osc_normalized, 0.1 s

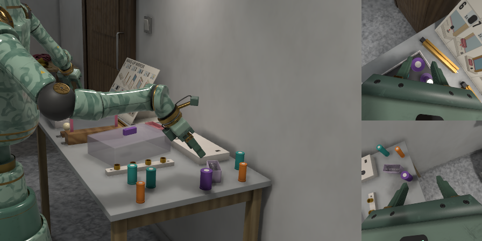R 625 -312 177, 62 6 -79, 11 -99 1, 73. L 274 768 133, 31 48 -82, 85 -53 1, 48. Base. Camera 282 -1509 634, 23 93 -28, 97 -23 3

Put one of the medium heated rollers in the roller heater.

[0.000, 0.000, 0.000, 0.000, 0.000, 0.000, -0.33, 0.042, -0.108, 0.088, -0.007, 0.010, -0.017, -0.08, 0.000, 0.000, 0.000]
